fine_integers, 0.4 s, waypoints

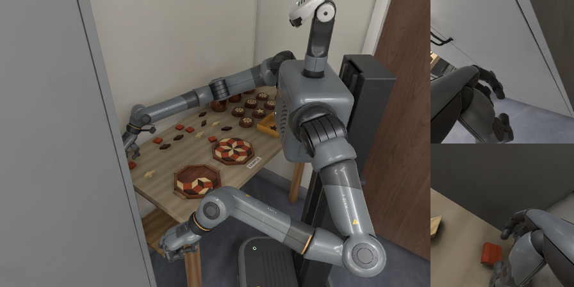R 730 -137 24, 0 0 -100, 72 70 0, 23, tips 17 20 108, 26 74 109, 6 44 75, -13 40 67. L 446 364 106, 0 1 -100, -98 -18 -1, 13, tips 17 -26 108, 26 -67 109, 6 -44 74, -13 -40 67. Base. Camera 331 872 868, 2 -80 -59, -100 -1 -1
72965,-13737,2430,-12190,-28934,-73,2259,1725,1951,10801,2642,7365,10887,560,4354,7488,-1311,4029,6658,44586,36378,10570,-24037,20059,54,1290,1729,-2602,10772,2579,-6702,10921,560,-4383,7449,-1308,-3997,6661,0,0,0

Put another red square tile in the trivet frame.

72771,-13566,778,-12210,-28993,-57,2255,1730,1914,10879,2678,7384,10883,560,4355,7499,-1325,4016,6606,44592,36378,10565,-24037,20059,56,1295,1724,-2611,10771,2532,-6713,10916,560,-4384,7460,-1314,-3996,6672,1,0,-2
